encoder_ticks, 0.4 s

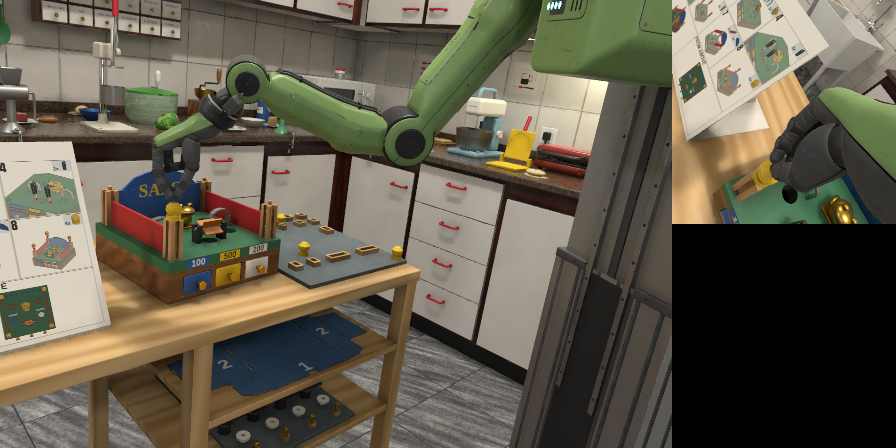R joints 24 10 85 -74 16, 614 -255 999, 0 0 -100, 96 -29 0, 0, tips 16 43 123, 23 54 124, 6 51 124, -10 41 61. Torso joints 877. Base. Camera 600 642 1225, -28 -92 -28, -96 25 12
2322,2165,3020,1207,2225,0,16,43,123,23,54,124,6,51,124,-10,41,61,877,0,0,2048

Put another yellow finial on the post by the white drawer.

2324,2166,3025,1200,2224,0,17,51,120,22,51,123,6,47,122,-10,42,59,877,0,0,2048
